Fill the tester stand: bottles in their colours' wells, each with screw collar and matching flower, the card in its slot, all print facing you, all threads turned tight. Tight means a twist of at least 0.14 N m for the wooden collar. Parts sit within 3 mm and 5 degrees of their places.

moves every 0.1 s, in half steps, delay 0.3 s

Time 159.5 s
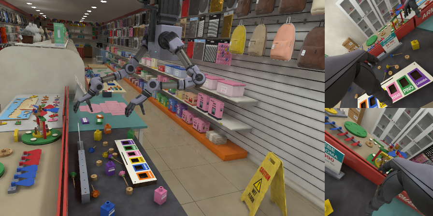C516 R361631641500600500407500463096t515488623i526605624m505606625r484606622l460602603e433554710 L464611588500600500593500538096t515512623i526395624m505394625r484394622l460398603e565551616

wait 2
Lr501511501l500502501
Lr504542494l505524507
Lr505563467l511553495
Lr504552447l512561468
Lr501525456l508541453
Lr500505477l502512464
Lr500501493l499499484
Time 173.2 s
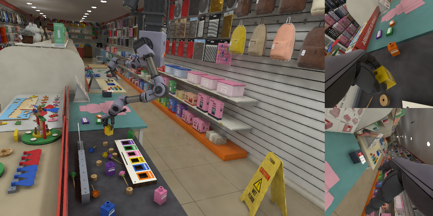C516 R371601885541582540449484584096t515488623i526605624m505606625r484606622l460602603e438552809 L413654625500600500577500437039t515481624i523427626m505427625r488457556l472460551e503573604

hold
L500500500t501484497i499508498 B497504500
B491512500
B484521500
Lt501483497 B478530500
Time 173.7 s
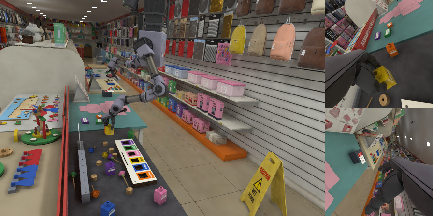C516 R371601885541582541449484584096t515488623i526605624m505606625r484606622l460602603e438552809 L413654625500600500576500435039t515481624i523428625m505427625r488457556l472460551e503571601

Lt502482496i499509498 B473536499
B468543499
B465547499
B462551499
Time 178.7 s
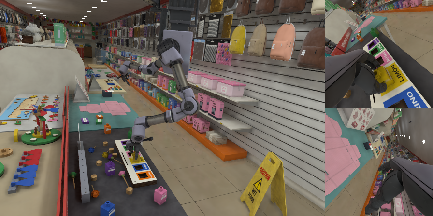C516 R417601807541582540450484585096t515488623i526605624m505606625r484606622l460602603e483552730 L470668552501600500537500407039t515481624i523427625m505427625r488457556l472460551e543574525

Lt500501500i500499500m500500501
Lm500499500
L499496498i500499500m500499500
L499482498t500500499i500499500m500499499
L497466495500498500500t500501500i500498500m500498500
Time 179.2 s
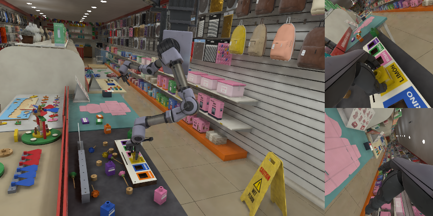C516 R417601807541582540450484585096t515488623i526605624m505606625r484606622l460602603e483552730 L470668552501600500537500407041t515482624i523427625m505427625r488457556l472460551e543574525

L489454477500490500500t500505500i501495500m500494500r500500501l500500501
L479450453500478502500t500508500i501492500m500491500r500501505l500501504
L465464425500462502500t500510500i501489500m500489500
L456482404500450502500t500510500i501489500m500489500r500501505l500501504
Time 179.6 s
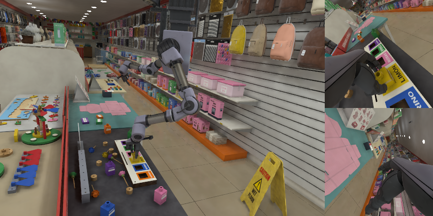C516 R417601807541582540450484585096t515488623i526605624m505606625r484606622l460602603e483552730 L470664551501600500538500407044t515484624i523425625m505425625r488457556l472460551e544573523

L453492391500442502500t500509500i501490500m500491500r500501505l500501504
L455494384500436500500t500505500r500501505l500501504
L461498385500434500500r500501504l500501503
L467498386500432502500l500501502
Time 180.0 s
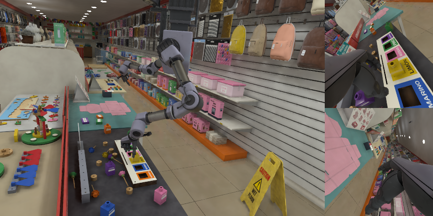C516 R417601807541582540450484585096t515488623i526605624m505606625r484606622l460602603e483552730 L463656537500600500560500420065t515493624i524414625m505413625r488458561l473461555e542562507

L475498393498432501500
L481498402498436501500
L483500411498440501500
L485500412498440501500
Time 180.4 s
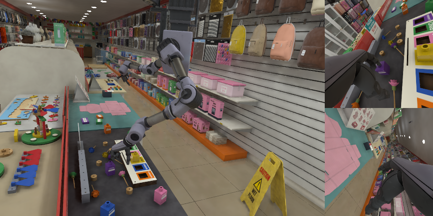C516 R417601807541582540450484585096t515488623i526605624m505606625r484606622l460602603e483552730 L454655512501600501591500459076t515499624i525408625m505408625r489460566l473462559e537555498

L488500406498438500500
L489500396498432500500
L490498384498428501500
L495498379498428501500
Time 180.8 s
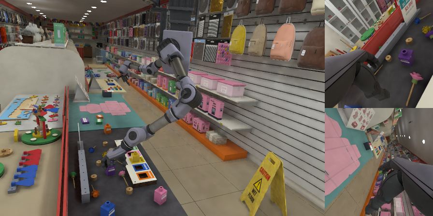C516 R417601807541582540450484585096t515488623i526605624m505606625r484606622l460602603e483552730 L450654492500600501600500503076t515499624i525408625m505408625r489460566l473463559e537555497

L506498371498426500500
L513496375498430500500
L522500390498440500500
L523506409498452500500
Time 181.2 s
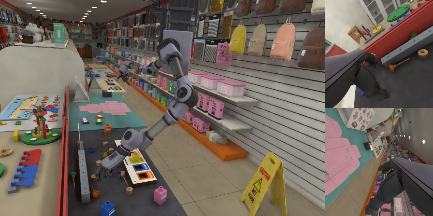C516 R417601807541582540450484585096t515488623i526605624m505606625r484606622l460602603e483552730 L448653468500600501586499552076t515499624i525408625m505408625r489460566l473463559e531554495

L519514441498468500500
L511516472498484500500
L506514491
L502508499499498498500
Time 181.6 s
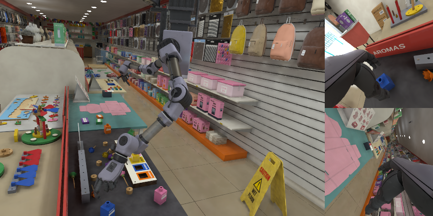C516 R417601807541582540450484585096t515488623i526605624m505606625r484606622l460602603e483552730 L452653444500600501555499583076t515499624i525408625m505408625r489460566l473463559e524556494

L502504500
hold
hold
hold
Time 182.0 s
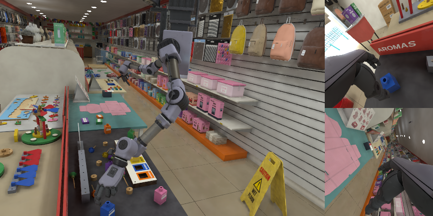C516 R417601807541582540450484585096t515488623i526605624m505606625r484606622l460602603e483552730 L453656441500600500549500587076t515499624i525408625m505408625r489460566l473463559e522559496

L502508499t500497500i500502500m500502500
L504520499t500494500i499505500m500505500
L504536501t500490500i499509500m500509500
L502546500t500489500i499510500m500510500
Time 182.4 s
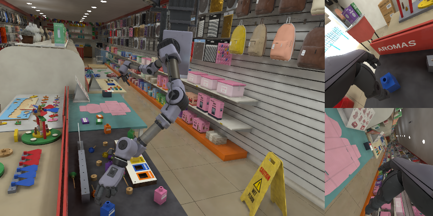C516 R417601807541582540450484585096t515488623i526605624m505606625r484606622l460602603e483552730 L453656441500600500549500587076t515498624i525408625m505408625r489460566l473463559e522559496

L502548500t500488500i499511500m500511500
L500542500t500489500i499511500m500511500
L500528500t501499500i500501500m500501500
L500516500t501488498i500506499m500506498r500500498l500500499
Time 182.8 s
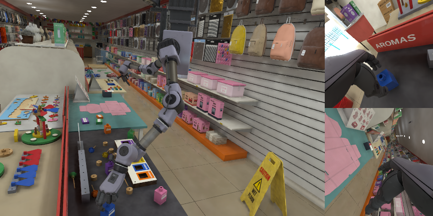C516 R417601807541582540450484585096t515488623i526605624m505606625r484606622l460602603e483552730 L454664441500600500549499587056t515488624i524418625m505418625r489460566l473463559e518565501

Lt502476494i499511497m500511496r500500497l500500497
Lt503465489i499519496m500518494
Lt503468490r500500497
Lt503467489i499518496m500518495r500500497l500500498
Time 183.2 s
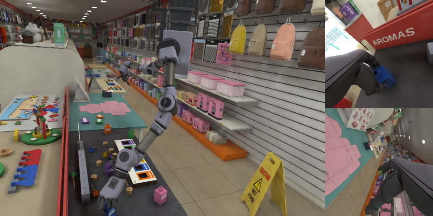C516 R417601807541582540450484585096t515488623i526605624m505606625r484606622l460602603e483552730 L454670441501600500549500587041t515480624i523424625m505424625r489460565l473463559e512571506

Ll500500498
Lt504470491i499516497m500516496r500500497l500500498
L500498500t504474493i499514498m500514496l500500498
L502492500t503477494i499512498m500513497r500499497l500499498
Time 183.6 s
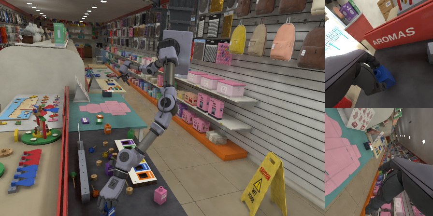C516 R417601807541582540450484585096t515488623i526605624m505606625r484606622l460602603e483552730 L454670441501600500549500587038t514479624i523426625m505426625r489460561l473463556e512571506

L503482505500498500500t503479495i499511498m500511497l500499498
L507472522500492500500t502483496i499509498m500509497r500499498l500499498
L513468549500486500500t502485497i499508499m500508498r500499498
L521474580500480500500t501486497i499507499m500507498l500499499
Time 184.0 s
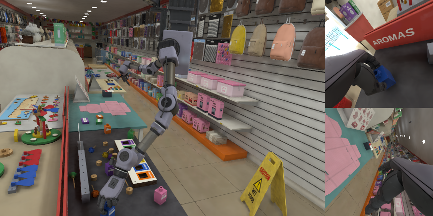C516 R417601807541582540450484585096t515488623i526605624m505606625r484606622l460602603e483552730 L454669441500600500549500587039t515479624i523426625m505426625r488459558l473462553e513570506

L526478601500472500500t501484497i499508499r500499499
L529484613500468500500t501482496i499509498m500508497l500499499
L531486615502468500500t501480496i499510498m500509497l500499499
L530488617502468500500m500510497
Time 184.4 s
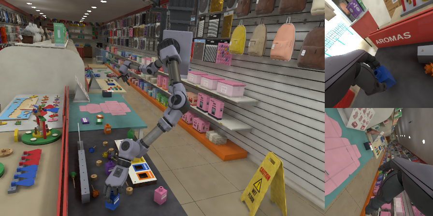C516 R417601807541582540450484585096t515488623i526605624m505606625r484606622l460602603e483552730 L458662454500600499538500593039t516480624i523426626m505426625r488458556l473461552e525565502

L530488619500466500500t502479495
L530492617500466498500
L528492616502468499500
L528494616502468500500
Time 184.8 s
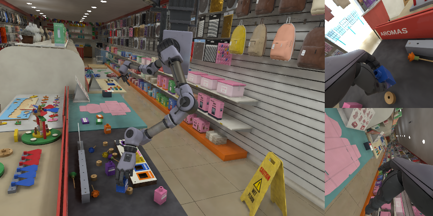C516 R417601807541582540450484585096t515488623i526605624m505606625r484606622l460602603e483552730 L464659478500600499514501599039t515480624i523426625m505426625r488457556l472460551e537567509

L530494619502468500500
L530496619502468499500
L527500612500468498500
L525506599500472500500
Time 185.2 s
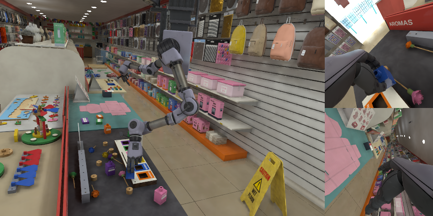C516 R417601807541582540450484585096t515488623i526605624m505606625r484606622l460602603e483552730 L471657504499600499489501599039t515480624i523426625m505426625r488457556l472460551e543576528

L520512577500478500500
L513514547500486500500
L504514524502494500500
L502510507
